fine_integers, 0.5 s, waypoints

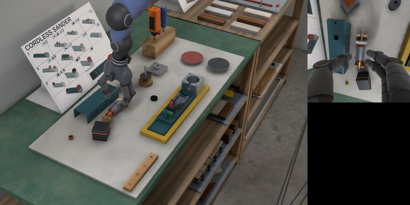R 845 -115 89, 16 -6 -98, -93 31 -17, 39, tips 0 -31 176, 15 30 178, -15 30 178. Base. Camera 438 1167 1158, 15 -76 -63, -98 -19 0
84498,-11532,8866,-17688,24634,-2143,3909,0,-3134,17633,1517,3043,17826,-1517,3008,17819,0,0,0

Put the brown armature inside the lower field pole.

84583,-11616,5092,-17698,24626,-2160,3929,0,-3167,17641,1517,3063,17841,-1517,3049,17828,-7,-2,-1
